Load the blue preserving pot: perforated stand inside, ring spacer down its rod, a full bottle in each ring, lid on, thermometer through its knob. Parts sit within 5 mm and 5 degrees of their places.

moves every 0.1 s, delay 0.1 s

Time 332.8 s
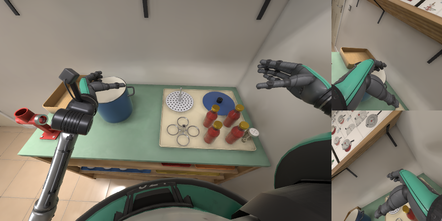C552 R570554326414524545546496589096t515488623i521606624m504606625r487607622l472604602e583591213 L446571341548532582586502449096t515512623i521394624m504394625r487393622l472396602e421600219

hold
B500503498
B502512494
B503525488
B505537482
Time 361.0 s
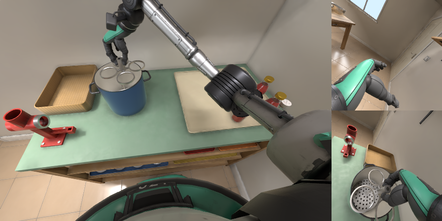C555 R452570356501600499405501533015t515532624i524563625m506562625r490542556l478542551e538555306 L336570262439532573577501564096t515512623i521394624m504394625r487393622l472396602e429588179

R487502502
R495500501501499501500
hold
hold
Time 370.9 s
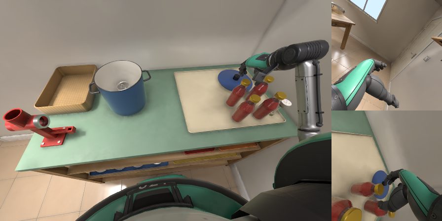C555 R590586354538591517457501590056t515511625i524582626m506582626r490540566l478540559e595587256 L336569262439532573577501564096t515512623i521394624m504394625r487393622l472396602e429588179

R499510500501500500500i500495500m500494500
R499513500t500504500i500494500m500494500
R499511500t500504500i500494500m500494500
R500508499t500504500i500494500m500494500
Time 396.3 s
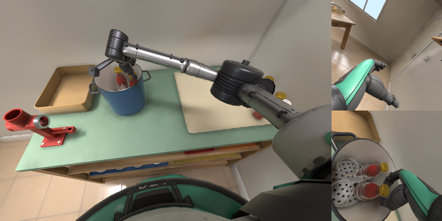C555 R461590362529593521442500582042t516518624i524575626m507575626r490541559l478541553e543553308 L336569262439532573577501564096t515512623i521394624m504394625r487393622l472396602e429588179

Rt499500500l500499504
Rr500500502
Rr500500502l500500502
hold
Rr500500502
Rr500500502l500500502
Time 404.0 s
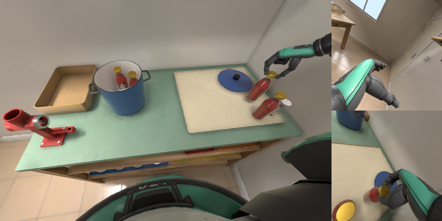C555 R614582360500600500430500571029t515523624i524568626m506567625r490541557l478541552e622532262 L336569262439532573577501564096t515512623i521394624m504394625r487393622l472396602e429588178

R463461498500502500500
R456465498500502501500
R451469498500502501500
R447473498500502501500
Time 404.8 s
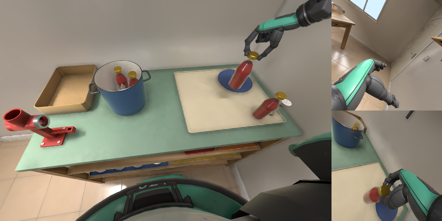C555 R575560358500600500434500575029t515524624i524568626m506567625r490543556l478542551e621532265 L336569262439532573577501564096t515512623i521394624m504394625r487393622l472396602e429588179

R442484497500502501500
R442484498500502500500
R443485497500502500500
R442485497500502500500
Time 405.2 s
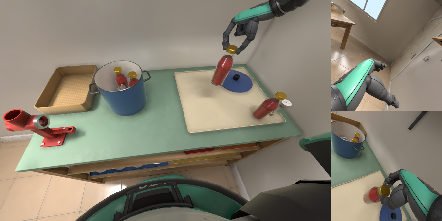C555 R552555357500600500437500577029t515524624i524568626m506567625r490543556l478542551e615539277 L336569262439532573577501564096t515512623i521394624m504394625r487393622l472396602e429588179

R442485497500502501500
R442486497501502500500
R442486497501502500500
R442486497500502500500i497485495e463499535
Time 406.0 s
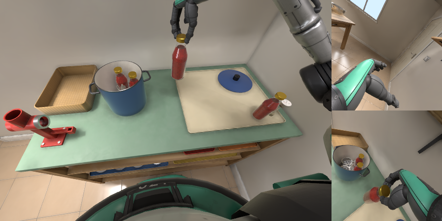C555 R506545354500600500441500581029t515524624i523568625m506567625r490543556l478542551e586540304 L336570262439532573577501564096t515512623i521394624m504394625r487393622l472396602e429588179

R442488497
R442490496500501500500
R442491497
R442492497
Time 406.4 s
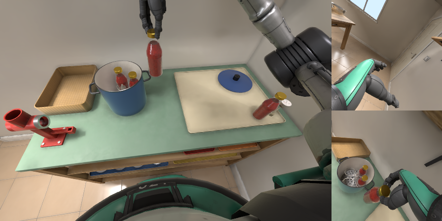C555 R482541353500600500443501582029t515524624i523568625m506567625r490543556l478542551e566536311 L336570262439532573577501564096t515512623i521394624m504394625r487393622l472396602e429588179

R442494497e453486506
R442497496e453486503
R443498497e452487499
R444500497e452488496
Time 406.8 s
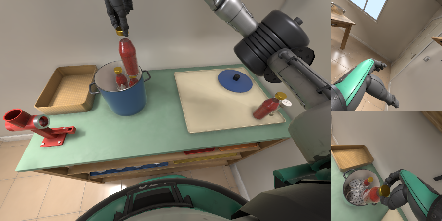C555 R459540352501600500443501582029t515524624i523568625m506567625r490543556l478542551e546530313 L336569262439532573577501564096t515512623i521394624m504394625r487393622l472396602e429588179

R448499498
R455501498
R463499498e470486490
R473499499e480483492
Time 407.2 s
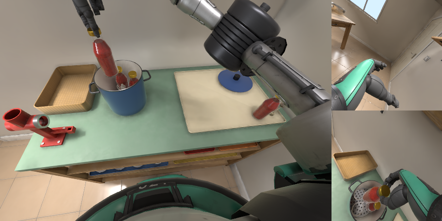C555 R440541351501600500443501582029t515524624i523568625m506567625r490543556l478542551e530525309 L336569262439532573577501564096t515512623i521394624m504394625r487393622l472396602e429588178

R484498500e488485495
R492499500e496492497
Re501494499
R499498500
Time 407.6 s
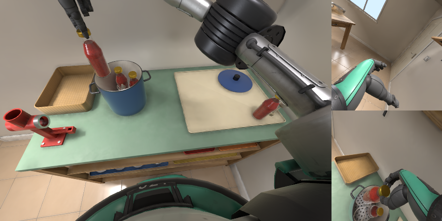C555 R435541351500600500442500582029t515524624i523568625m506567625r490543556l478542551e526521307 L336570262439532573577501564096t515512623i521394624m504394625r487393622l472396602e429588179

hold
hold
hold
hold
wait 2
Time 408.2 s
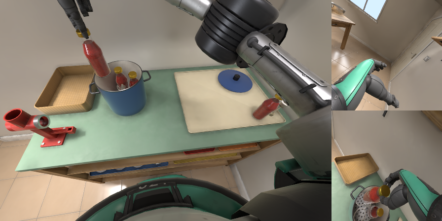C555 R435541351500600500442500582029t515524624i523568625m506567625r490543556l478542551e526521307 L336570262439532573577501564096t515512623i521394624m504394625r487393622l472396602e429588179

hold
R500501500e502497500
R500505500e502496501
R499514500e506499501
R499523500499500501500e506502503
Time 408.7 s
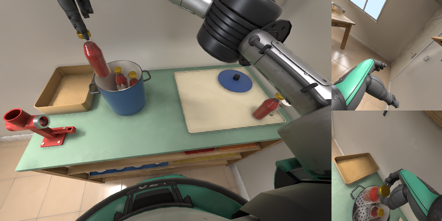C555 R434544351500600500442500582029t515524624i523568625m506567625r490543556l478542551e527520308 L336569262439532573577501564096t515512623i521394624m504394625r487393622l472396602e429588179

R499534500e510501503
R499544500e507506504
R500546500499500500500e506512503
R501547500e504523503
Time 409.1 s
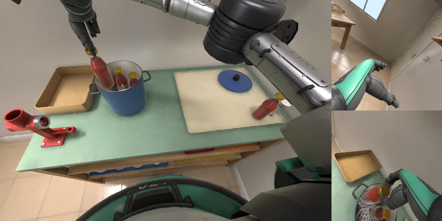C555 R434561351500600499443501582029t515524624i523568625m506567625r490543556l478542551e530523309 L336570262439532573577501564096t515512623i521394624m504394625r487393622l472396602e429588179

R500539500
R500534500
R500528499
R501526499
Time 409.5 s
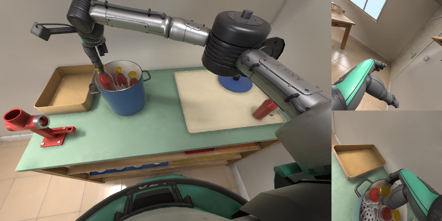C555 R434576351500600498443501582029t515524624i523568625m506567625r490543556l478542551e531531309 L336569262439532573577501564096t515512623i521394624m504394625r487393622l472396602e429588178

R501525498
R502525499
R501522499
R501515499
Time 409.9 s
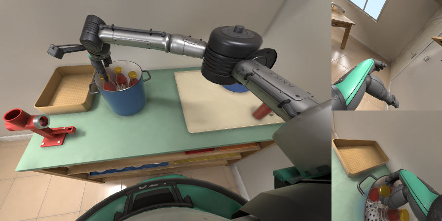C555 R434587351500600498443501582029t515524624i523568625m506567625r490543556l478542551e532536309 L336569262439532573577501564096t515512623i521394624m504394625r487393622l472396602e429588178

R500508499
R501503499
hold
Rt501527492i499485496m500488496
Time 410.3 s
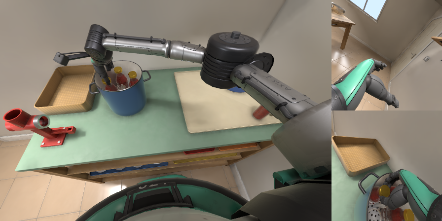C555 R434590351499600498442501582029t515524624i523568625m506567625r490543556l478542551e532538309 L336569262439532573577501564096t515512623i521394624m504394625r487393622l472396602e429588179

hold
hold
R500501500t500514497i498493498m500493498
Rt501500500i499500500m499500500
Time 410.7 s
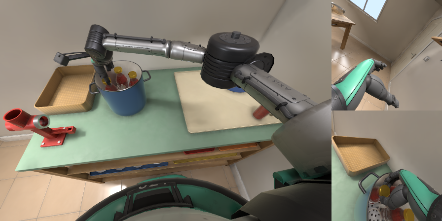C555 R434590351499600498443501582030t514523624i524568626m507568626r490543556l478542551e532538309 L336569262439532573577501564096t515512623i521394624m504394625r487393622l472396602e429588179

Rt501499500i499501500m500501500
Rt501499500i500502500m500502500
Rt500499500i500502500m500502500
Rt500498500i500503500m500503500
Rt500495500i500506500m500506500r500499504l501498502
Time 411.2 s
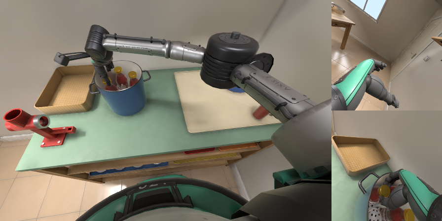C555 R434590351500600498443501582035t515521625i524571626m506570626r490543556l478542551e531538309 L336569262439532573577501564096t515512623i521394624m504394625r487393622l472396602e429588179

Rt500496500i500505500l500499503
Rt500498500i500503500r500498507l501498506
Rl500499504
Rt500501500r500501503
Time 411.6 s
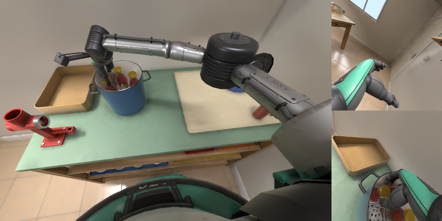C555 R434590351500600498443501582044t515517625i524576626m507576626r490541562l479540556e531538309 L336569262439532573577501564096t515512623i521394624m504394625r487393622l472396602e429588179

Rr500500502l500500502
Rr500500502
Rr500499502
Rl500500501
R500499500t500498500i500502500m500502500
R500495500t500493500i500507500m500508500
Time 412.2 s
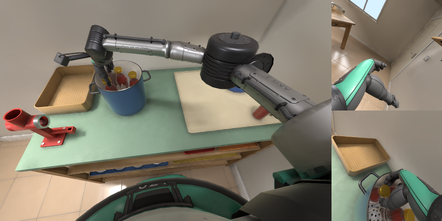C555 R434590351500600498443501582044t515518625i524576626m507576626r490541565l478540559e531538309 L336569262439532573577501564096t515512623i521394624m504394625r487393622l472396602e429588179

R501488500t500493500
R503474499l501499501e504485503
R507462499e508479504
R514458498
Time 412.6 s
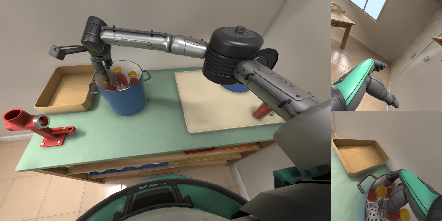C555 R435581351500600499443501582057t515511625i524583626m507584626r490540566l479539560e533533310 L336569262439532573577501564096t515512623i521394624m504394625r487393622l472396602e429588179

R521462498
R520474498
R514485499
R506495499
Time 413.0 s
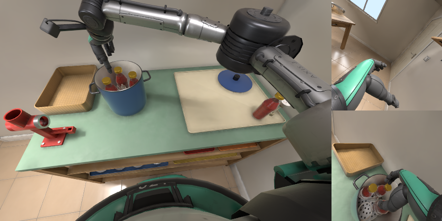C555 R442570350499600499442501582057t515511625i524583626m507584626r490540566l479539560e540529312 L336569262439532573577501564096t515512623i521394624m504394625r487393622l472396602e429588179

hold
R499500500500500500500
hold
hold
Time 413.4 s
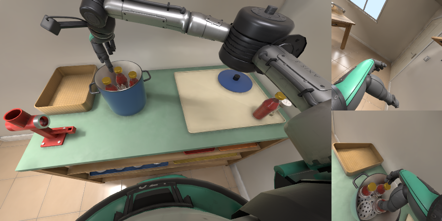C555 R443569350500600499443501582057t515511625i524583626m507584626r490540566l479539560e541529312 L336569262439532573577501564096t515512623i521394624m504394625r487393622l472396602e429588179

hold
R500500498499499501500
R500500497498498501500
R500500495497497502500e505508500
R501500494496497503500e506515500
R502500493494496505500e508520500
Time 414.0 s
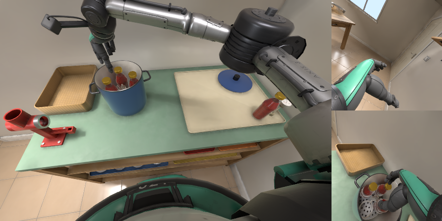C555 R443570348497600496440502580057t515511625i524583626m507584626r490540566l479539560e542532312 L336570262439532573577501564096t515512623i521394624m504394625r487393622l472396602e429588179

R503499494493495506500e508521500
R505498494493493507500e511526498
R509497496493493509500e513529497
R515497500493494510500e516532495
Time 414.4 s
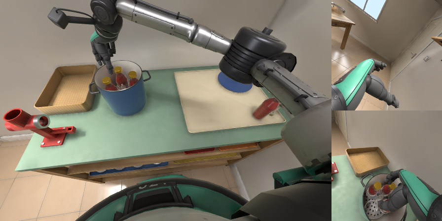C555 R444569345490598486434504575057t515511625i524583626m507584626r490540566l479539560e547542312 L336569262439532573577501564096t515512623i521394624m504394625r487393622l472396602e429588179

R520497503494495511500e518535493
R527498508494495511500e519538490
R534499513496496512500e521539486
R543502517497498512500e523539482
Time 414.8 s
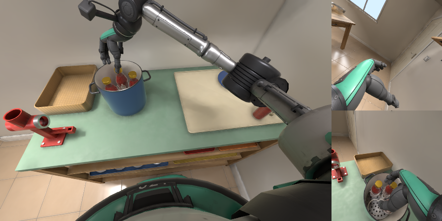C555 R452567347476594477428499570057t515511625i524583626m507584626r490540566l479539560e554556308 L336569262439532573577501564096t515512623i521394624m504394625r487393622l472396602e429588179

R552507520499500511500e526539479
R561512522500501510500e527539475
R570515523502503509500e528537471
R579519522504505507500e530534467
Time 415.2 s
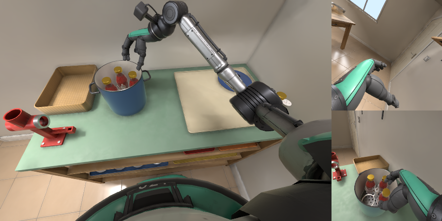C555 R473570356461589476429488570057t515511625i524583626m507584626r490540566l479539560e565572298 L336569262439532573577501564096t515512623i521394624m504394625r487393622l472396602e429588179

R587524518506507504500e531531463
R593527513507508501500e532527461
R598526507508508498500e531521459
R601526500508508495500e531517458
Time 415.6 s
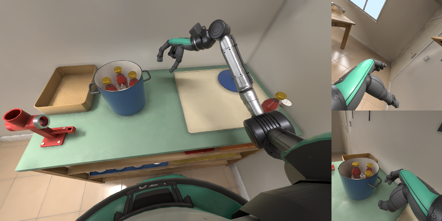C555 R508579363455588488438478575057t515511625i524583626m507584626r490540566l479539560e578583282 L336569262440532573577501564096t515512623i521394624m504394625r487393622l472396602e429588179

R602523493509508491500e531512457
R601521487509508488500e530508457
R598514481509507485500e529502458
R594509476508505483500e528498460
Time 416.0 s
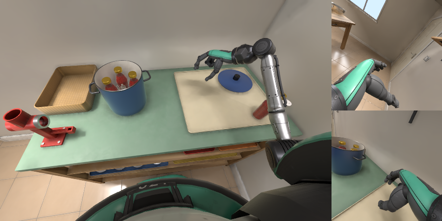C555 R550589361465594505444475579057t515511625i524583626m507584626r490540566l479539560e590587264 L336569262439532573577501564096t515512623i521394624m504394625r487393622l472396602e429588179

R587503472508504482500
R580498471507503481500
R572493471506502480500
R563489472505500480500e520487471
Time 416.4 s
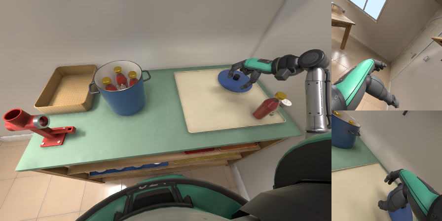C555 R586590351490598518443479580057t515511625i524583626m507584626r490540566l479539560e600584249 L336569262439532573577501564096t515512623i521394624m504394625r487393622l472396602e429588179

R554486473504499481500e518486474
R546484475503499482500e517485477
R538484478502499483500e514486481
R531485482501498485500e511487485
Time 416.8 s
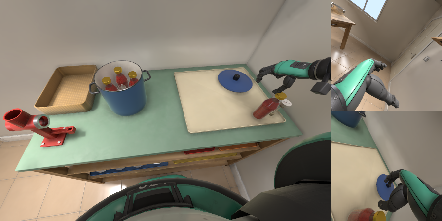C555 R608584340515596524439490578057t515511625i524583626m507584626r490540566l479539560e606579239 L336569262439532573577501564096t515512623i521394624m504394625r487393622l472396602e429588179

R524486486501498488500e509489488
R518489489501499491500e507491491
R512492492500499493500e505494494
R507495496e503496497
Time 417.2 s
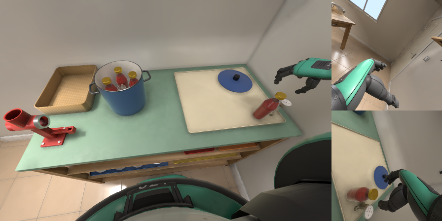C555 R618579335529592527436498577057t515511625i524583626m507584626r490540566l479539560e609576235 L336569262439532573577501564096t515512623i521394624m504394625r487393622l472396602e429588179

hold
hold
hold
R500507500
R501515500
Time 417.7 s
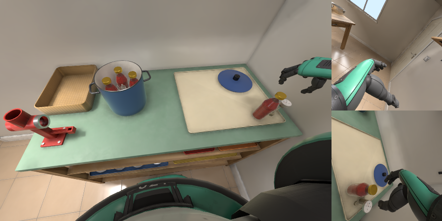C555 R619578334531591526435500576057t515511625i524583626m507584626r490540566l479539560e609575235 L336569262439532573577501564096t515512623i521394624m504394625r487393622l472396602e429588179

R502521499500500499500
R502519499
R501512499
R500505500
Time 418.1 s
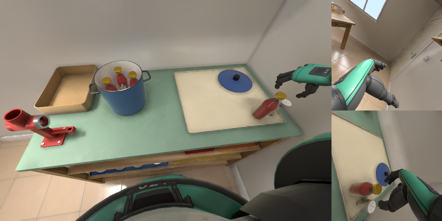C555 R620586334532591526435501576057t515511625i524583626m507584626r490540566l479539560e607578232 L336569262439532573577501564096t515512623i521394624m504394625r487393622l472396602e429588179

hold
hold
hold
R500502500t500506500i500495500m500495500
R499505500
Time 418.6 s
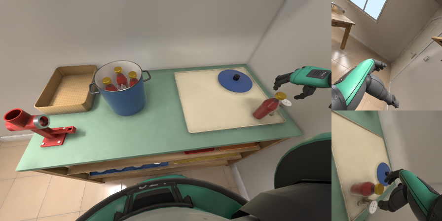C555 R620587334532591527435500576056t515512625i524582626m507583626r490540566l479539560e607578232 L336569262439532573577501564096t515512623i521394624m504394625r487393622l472396602e429588179

R499510500t500506500i500495500m500494500
R498513501501500501500t500504500i500495500m500494500
R499512501t500504500i500494500m500494500
R499508501t500504500i500494500m500494500
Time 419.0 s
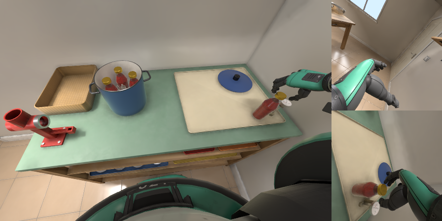C555 R619591334531591527435499576041t515518625i524575626m506575626r490540566l479539560e605579231 L336569262439532573577501564096t515512623i521394624m504394625r487393622l472396602e429588179

Rt500504500i500494500m500494500
Rt500504500i500499500m500494500
Rt500505500m500494500
Rt500505500m500497500
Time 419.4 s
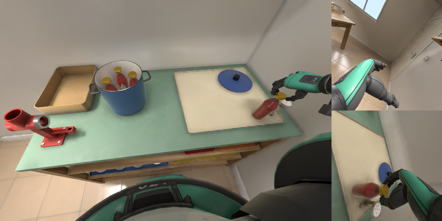C555 R619592334531591527435499576032t515523625i524572626m507569626r490540566l479539560e605580231 L336569262439532573577501564096t515512623i521394624m504394625r487393622l472396602e429588179

Rt500505499i500495499m500496498
Rt501514496i499490498m499491496r500500498l500501498
Rt502524492i498485496m499486494r500500497l501500497
Rt503527491i498486496m499486494l501500497
Ri498485496r500500497l501500497
Rr500500497e496505503
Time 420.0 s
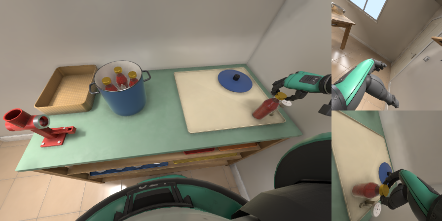C555 R619592334531591527435499576029t515525624i524570625m506567625r490540562l479539556e605580231 L336569262439532573577501564096t515512623i521394624m504394625r487393622l472396602e429588179

Rl500500498e488514510
Rr500500497l500500498e480520516
Re477521520
Rm500487495r500501497l500501498e476520522
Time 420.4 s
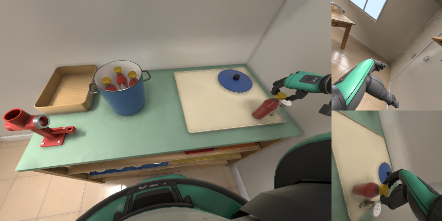C555 R619592334531591527435499576028t515525624i524570625m506567625r490540559l479539554e598586236 L336569262439532573577501564096t515512623i521394624m504394625r487393622l472396602e429588179

Re479516519
hold
Rt502526492r499501499l500501499
R500500499
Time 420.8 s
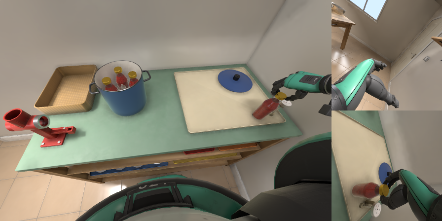C555 R619592334531591527435499576028t515525624i524570625m506567625r490541557l479540552e593590241 L336569262439532573577501564096t515512623i521394624m504394625r487393622l472396602e429588179

hold
Rr500501499l500501499
hold
R500499500
hold
R499496500
R499492500
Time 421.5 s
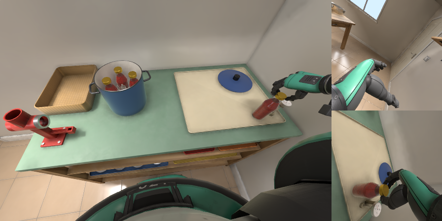C555 R619592334531591527435499576028t515525624i524570625m506567625r490542556l478542551e593590241 L336569262439532573577501564096t515512623i521394624m504394625r487393622l472396602e429588179

R495483500500498500500
R491475500500497500500
R483467500500495500500
R475463501500493500500
